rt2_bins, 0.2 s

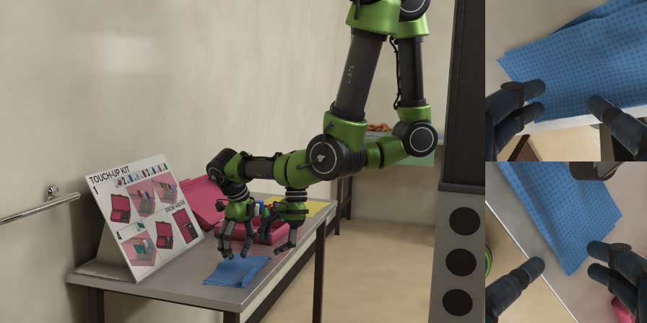R 376 -75 913, 50 -6 -86, 79 -38 49, 38, tips 0 -28 145, 12 27 147, -12 27 146. L 436 43 914, 1 19 -98, -42 -89 -18, 38, tips 0 28 145, 12 -27 147, -12 -27 146. Base. Camera -100 1437 1418, 35 -92 -17, -93 -35 2

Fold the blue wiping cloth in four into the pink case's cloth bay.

0 133 143 128 149 140 79 177 128 128 128 128 128 128 128 128 128 141 117 128 123 148 179 178 128 128 128 128 128 128 128 128 128 128 128 128
